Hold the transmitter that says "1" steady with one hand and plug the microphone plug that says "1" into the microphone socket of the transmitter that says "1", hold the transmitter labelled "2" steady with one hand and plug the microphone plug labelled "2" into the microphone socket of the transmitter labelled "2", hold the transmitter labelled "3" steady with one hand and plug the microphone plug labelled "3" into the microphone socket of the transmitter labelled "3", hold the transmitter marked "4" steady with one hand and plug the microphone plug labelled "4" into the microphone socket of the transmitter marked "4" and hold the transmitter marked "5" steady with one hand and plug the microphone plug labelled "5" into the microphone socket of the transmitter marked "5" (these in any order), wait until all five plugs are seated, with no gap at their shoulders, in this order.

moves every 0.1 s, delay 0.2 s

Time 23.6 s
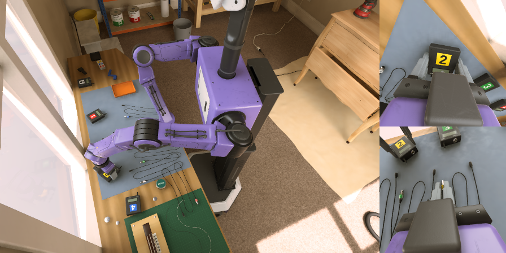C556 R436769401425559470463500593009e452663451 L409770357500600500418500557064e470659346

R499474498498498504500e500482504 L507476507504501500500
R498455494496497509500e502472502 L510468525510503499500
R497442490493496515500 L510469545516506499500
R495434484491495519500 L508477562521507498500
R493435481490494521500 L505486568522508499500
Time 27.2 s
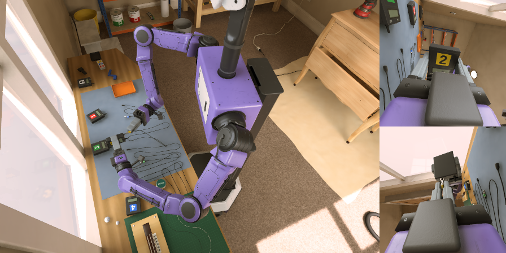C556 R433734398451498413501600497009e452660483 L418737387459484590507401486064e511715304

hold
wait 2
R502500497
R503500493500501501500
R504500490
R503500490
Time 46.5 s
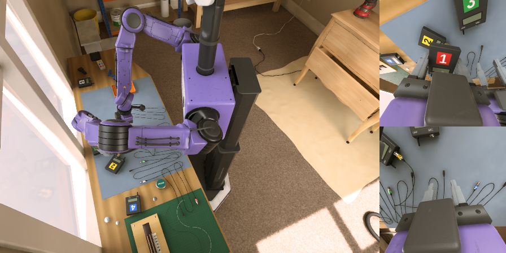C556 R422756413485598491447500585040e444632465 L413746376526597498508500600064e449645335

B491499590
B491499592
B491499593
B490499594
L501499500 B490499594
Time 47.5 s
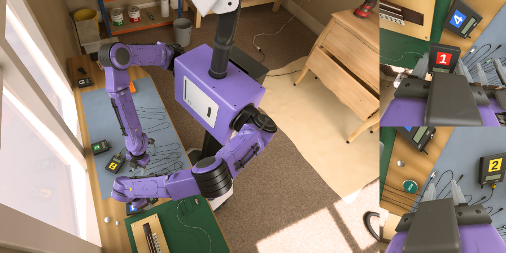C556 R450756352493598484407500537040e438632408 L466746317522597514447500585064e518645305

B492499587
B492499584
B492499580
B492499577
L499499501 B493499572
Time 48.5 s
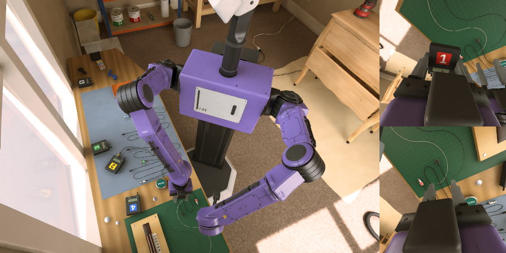C556 R500756322503598483401500484040e462632362 L532746300512597523411500545064e584645318

L499500500 B496500542
B496500536
R499500500 B497500530
B498500524
B499500517
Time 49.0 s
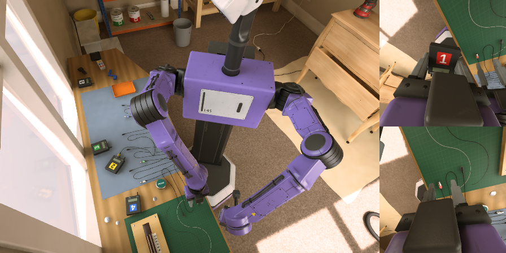C556 R516756319505598483405500469040e473632352 L551746302508597524405500531064e601645328

R499500500 L498500500 B499500511
hold
L499499500
L500499500
hold
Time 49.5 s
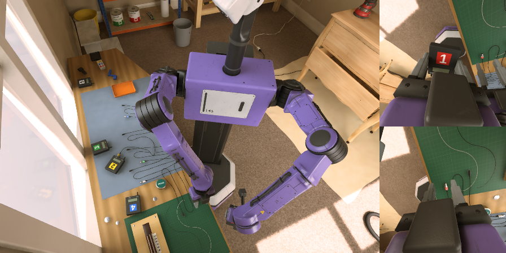C556 R521756318506598484406500465040e477632349 L556746303507597525404500527064e606645332

hold
hold
hold
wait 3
R499502500494500498478e506496502
R498503502488500496500e509494503
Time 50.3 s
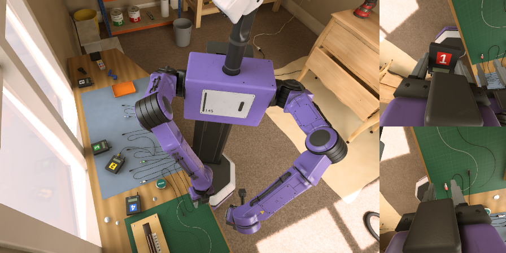C556 R521756318506598484406500465040e477632349 L556746303507597525404500527064e606645332

R496505505484499494500
R496507508483499493500
R495509510481499492500
R494512511478499491500
R493514513475499490500
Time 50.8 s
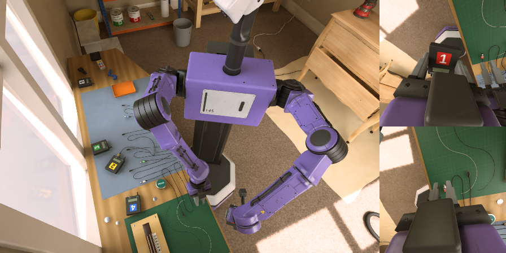C556 R519758320512593466407499464018e475632349 L556746303507597525404500527064e606645332

R494517513473499489500
R497516509472499488500
R500514504474499489500
R500512500480500491500
R500510499487500495500
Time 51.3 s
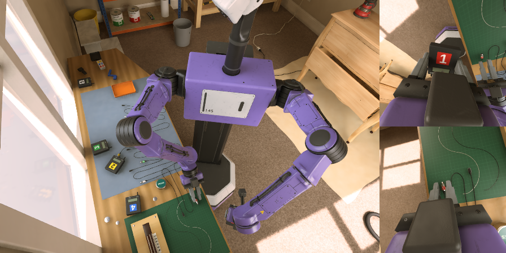C556 R517764325525574438407499463018e460653345 L556746303507597525404500527064e606645332

R500509499
R501507500
hold
R499502500500500500500
hold
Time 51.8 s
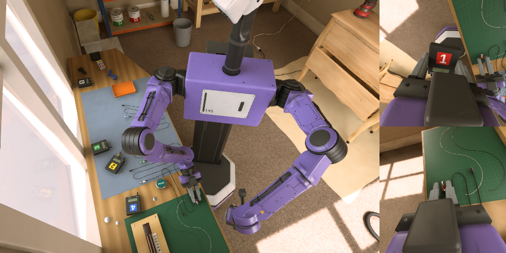C556 R517769325530559425407500463018e462665343 L556746303507597525404500527064e606645332

hold
R499501500
R499500500501500500482
hold
hold
hold
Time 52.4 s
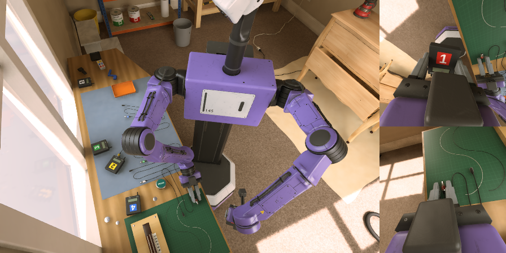C556 R517769325530558425407500463016e462666343 L556746303507597525404500527064e606645332

hold
hold
R500498500 L498500500500498500500
R500487500498501500500 L489504500501489500500
R501472498496504500500e497484501 L477509499503479500500
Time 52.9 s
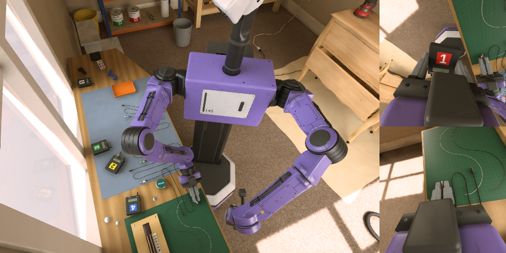C556 R517769325531559425407500463008e461665343 L556746303507597525404500527064e606645332

R504454493489511499500 L462515498504471501500
R508442487483518498500 L451519497503468501500
R513435483478523497500 L445522496503468501500
R516435482477525497500 L444523495503468501500
R515443484477525496500 L451520495503468501500e474529502
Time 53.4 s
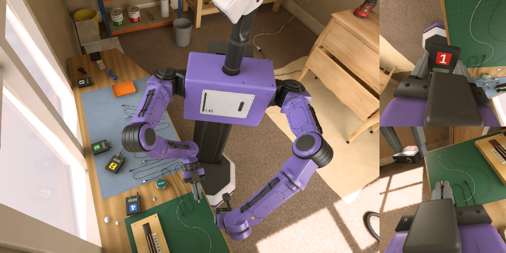C556 R519752322520548415403498476008e463660343 L542752302497595530400500492064e598650331

R512454487478523497500 L461515496502469501500
R507472493485516497500 L477509498501478501500
R504486497492509499500 L489503499
R501496500 L498501500500497501500
L499499500
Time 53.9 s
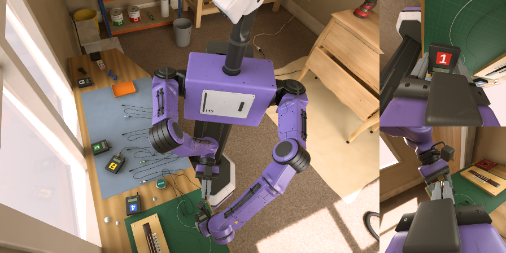C556 R524732316492520402400500508008e485653342 L525759300484594530412500452064e586661331

hold
hold
hold
hold
R499502502503499506500 L501499501500500499500
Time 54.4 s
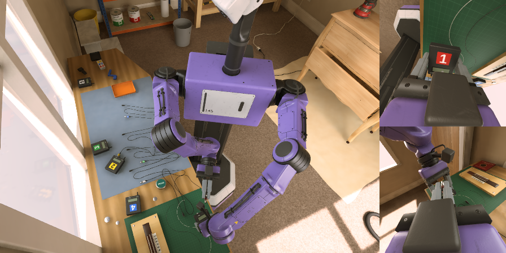C556 R524731316491519402400500510008e487653342 L524759300483594530413500451064e586661331

R498505504506499512500e494500499 L503498501501499497500
R497508506510497521500 L505496503501499495500
R497509508512496526500 L506495503502499494500
R496510508512495530500 L506495504502499494500
R496510508511494530500 L506496504502499494500
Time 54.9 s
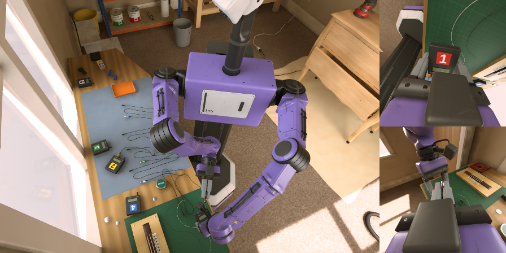C556 R523733317489525404402483507008e486653342 L525758301486594530414504450064e585661331

R496510507509493531500 L506496504502499494500
R496510506507492531500e517497503 L506496504502499494500
R497510505505491531500e520498503 L505496504502499494500
R498510504504490531500e516503502 L505496504502499494500
R498510503503489531500e515506502 L505497504502499494500
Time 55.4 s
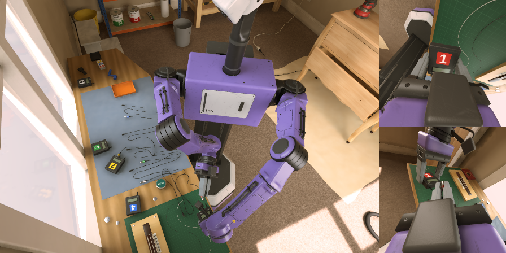C556 R521738321485533407421440492008e491651343 L528757303494594533415513449064e583659332

R499510503502489531500e510510500 L506497503502499494500
R499510502500488530500e510513500 L505497503502499494500
R501511501499487530500e510515500 L505497504503499495500
R501511501498485529500e511514501 L505498504503498495500
R502511500497484529500e512515502 L505498504502498495500
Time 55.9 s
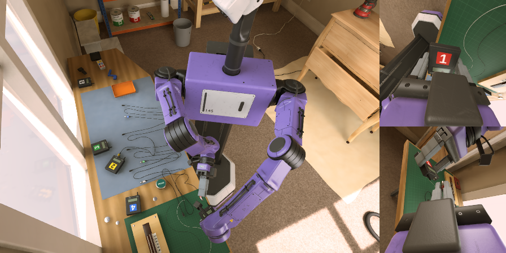C556 R521742322486529405459411479008e497654343 L530755304502593536418522448064e581659333

R503512501496483528500e512515502 L505498503502499494500
R504512500495484527500e513517503 L505497504502499495500
R504511500495485524500e509515502 L504498503502499495500
R503509500495488519500e505514501 L503498503502499497500
R502506501497492512500
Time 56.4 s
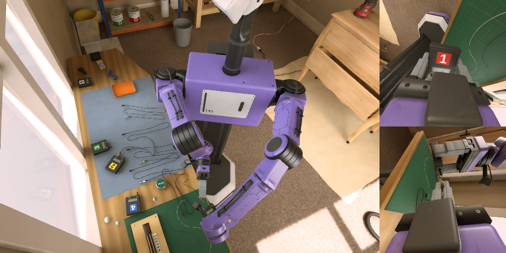C556 R522747322499520402506402480008e502660344 L532754306509592539421530447064e579659333

L501499501501500499500
hold
hold
hold
hold
hold
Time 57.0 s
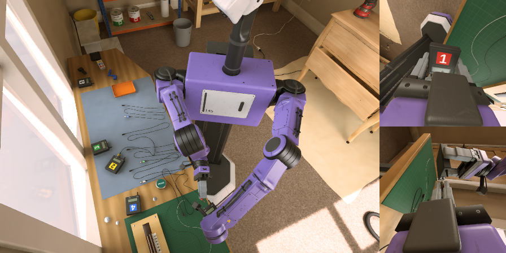C556 R523749322505517402522404485008e504664345 L533754306511591541422533447064e578660333

R497500497
R494500494
R493500490
R495501488
R499502488
R502502490
R504502494
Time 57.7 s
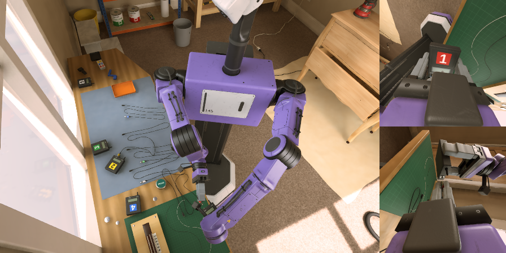C556 R521750318505517402522404485008e501663344 L533754306511591541422533447064e578660333

R504501496
R503501498
R502500498 L500500500
R502501498
R503501497
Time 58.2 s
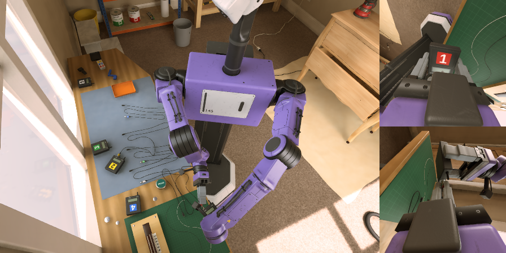C556 R522750316505517402522404485008e500664343 L533754306511591541422533447064e578660333

R504501496
R504501496
R503501496
hold
hold
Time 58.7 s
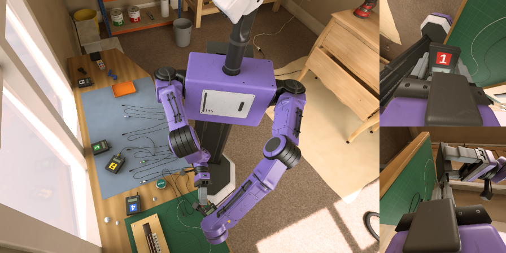C556 R523751315505517402522404485008e500664343 L534754306511591540422533447064e578660333

hold
R503501497
R505501495
R506502493
R507502493
R505502494
R504501496
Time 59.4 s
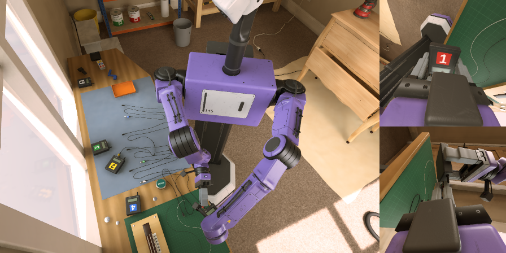C556 R524751314504517402522404485008e500665343 L534754305512591540422534447064e578660333

R500499499e493499498
R497498502
R496498504
R497499503
R498499502
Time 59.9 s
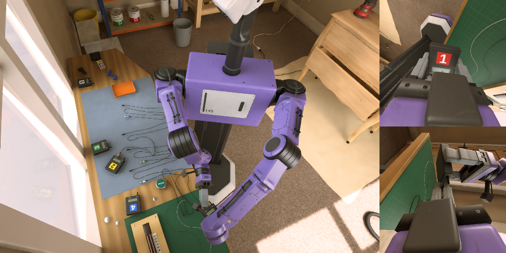C556 R524751313505517402522404485008e499665343 L534754306512591540422533447064e578660333

R499499501500500500515
R500500500500500500514
R500500501
R500499506
R500497514
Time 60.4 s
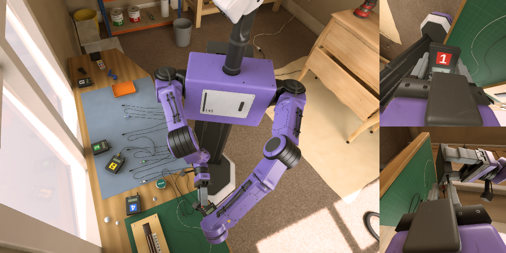C556 R523751314505517402522404485022e498664343 L533754306511591541422533447064e578660333

R499496522
R499495526
R498496519
R499498510
hold
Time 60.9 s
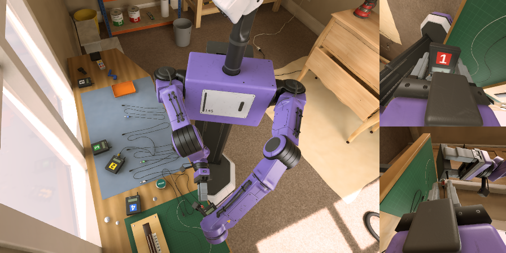C556 R523750320506517402522404484022e503664344 L533754306511591541422533447064e578660333

hold
hold
hold
hold
hold
R501500500
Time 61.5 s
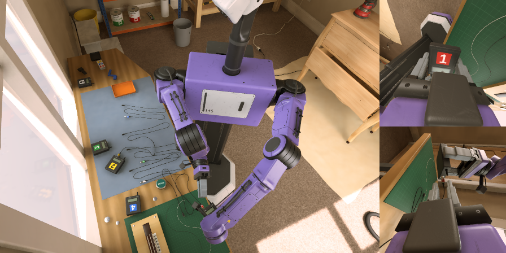C556 R523749323505517402522404485022e505664345 L533754306511591541422533447064e578660333

hold
R501500501
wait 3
R500499503
R499498505501501499500e499500500
R495498506503506495500e491500497
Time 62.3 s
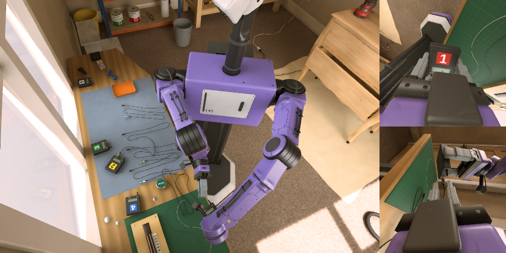C556 R523749323505517402522404485022e506664345 L533754306511591541422533447064e578660333

R490498505505511489517e479500493
R485499502507517484500e466502490
R480499499508521481500
R476498495508523479500
R474498494509523479500e451497494 Le499500500
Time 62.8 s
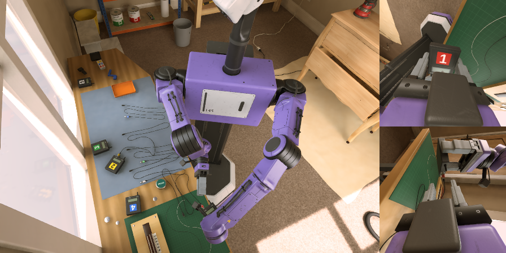C556 R520749325497522403509403478039e500664343 L533754306511591541422533447064e578660333

R474499493509523478500e448497497
R474499493509523478500e443501501
R475499493509523478500
R474499494509523479500
R475500494509523479500
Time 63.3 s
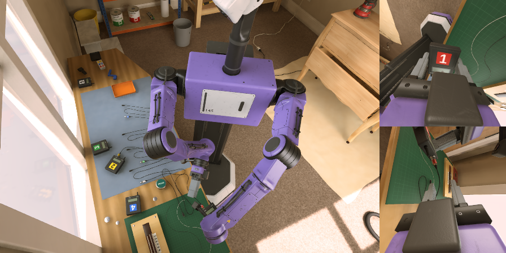C556 R509748323473540412468410469039e477663341 L533754306511591541422533447064e578660333

R475501494509523479500 L502500500499500500500
R476502494509523479500e441516524 L514500498494499501500
R477502494509523479500 L527498495489498503500
R477502494509523479500 L528485492486499504500
R478501494509523478500 L518470491486501504500
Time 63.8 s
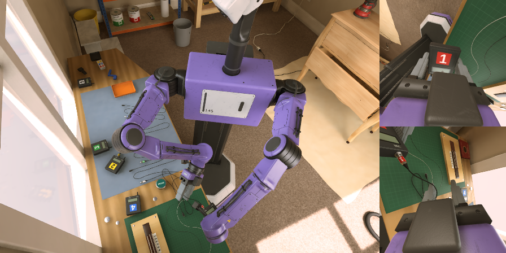C556 R498748320462562432431431476039e450668347 L534755306511591539422532446064e579658333

R478502494509523478500 L492464492488505504500
R478503495509523478500 L470472493490509504500e491481508
R478503495509523479500 L457499494491512504500e478506504
R479503494509523479500 L457527493491513504500e473524501
R483503495509523479500 L465549494490514504500e472538498
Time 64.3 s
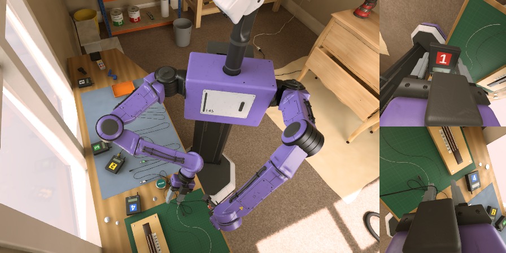C556 R488749318466583455408460498039e431674361 L537744302505598520418516444064e586641335

R487502495509523478500 L473555495490514504500e477538500
R490501497509523478500 L483551497490513504500
R492500498509522479500 L490542498491511504500
R495500499506516486500 L497530498494508503500e500519498
R498500500503508493500 L500521499497504502517e504516497
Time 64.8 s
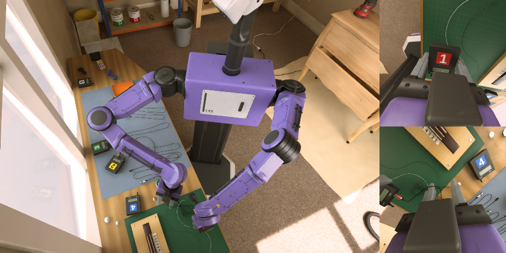C556 R481751315483596477405490528039e422677372 L523762300503600506408504461064e575655335

Le505510497
R501500500 L501505500
hold
hold
hold
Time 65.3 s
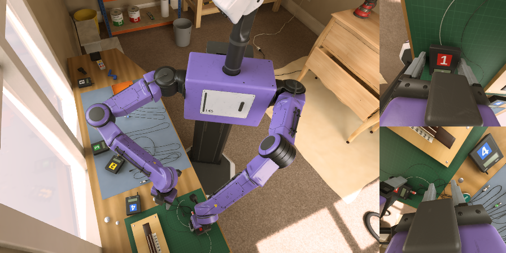C556 R480751315493599484409500541039e420678376 L522770299500600500406500467081e575661335

hold
hold
hold
L501482500
R503501500 L506466499
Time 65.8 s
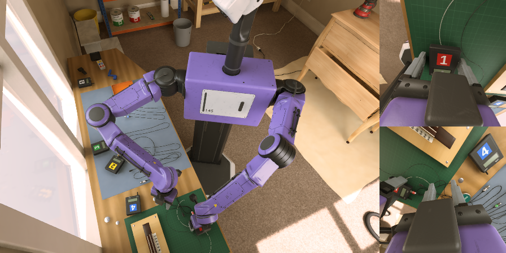C556 R480751315493599484409500541039e420678376 L522771299500600500406500467081e575661335

R516505499 L522457496
R531511498e517513480 L541462494500499500500e535460496
R541514497e523516474 L556471491500495500500e543464496
R540514496e524516476 L564479490501489500500e545470498
R527509498 L566485490501484500500e543474501
